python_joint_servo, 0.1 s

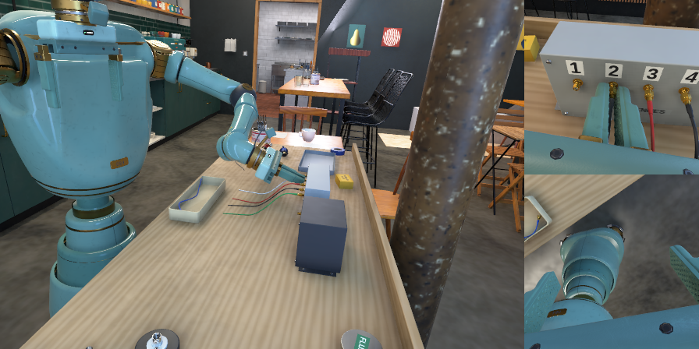R joints 125 53 -92 119 -109 124 -156, 384 -224 1161, 0 0 -100, 0 -100 0, 110. L joints 75 33 -99 96 31 -101 -52, 622 225 922, 85 36 -37, 32 -93 -18, 7. Torso joints 331. Base. Camera 947 -591 1255, -45 82 -35, 87 50 5
right.servo_j([2.184, 0.926, -1.600, 2.070, -1.896, 2.166, -2.720])
right.gripper.move(0.110)
left.servo_j([1.306, 0.584, -1.728, 1.682, 0.537, -1.770, -0.908])
left.gripper.move(0.007)
torso.move(0.331)
base.move(0.000, 0.000, 0.000)

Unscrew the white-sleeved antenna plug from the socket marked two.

right.servo_j([2.184, 0.925, -1.602, 2.066, -1.897, 2.166, -2.724])
left.servo_j([1.228, 0.701, -1.647, 1.752, 0.301, -1.490, -0.587])
left.gripper.move(0.005)
